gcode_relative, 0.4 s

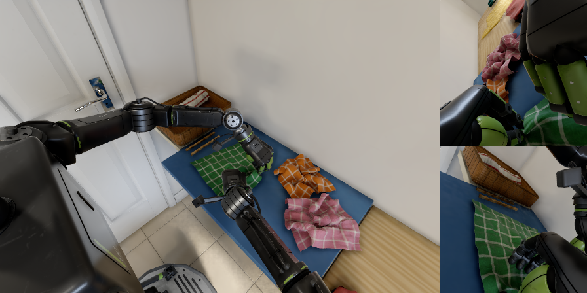R 440 48 22, 16 19 -97, 61 75 25, 41, tips 16 19 124, 21 75 125, 4 75 125, -13 76 122, -27 77 110. L 577 27 31, 21 -4 -98, -3 100 -5, 0, tips 15 -41 125, 24 -52 126, 4 -50 126, -13 -47 122, -28 -49 110. Base. Camera 162 -265 669, 44 54 -72, 75 -66 -4

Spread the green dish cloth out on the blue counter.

T1 G91 G1 X-3.7 Y-3.8 Z0.0 A0.0 B0.0 C0.0 S45.5
T2 G91 G1 X-0.1 Y0.9 Z17.4 A-7.1 B0.0 C0.0 S0.0
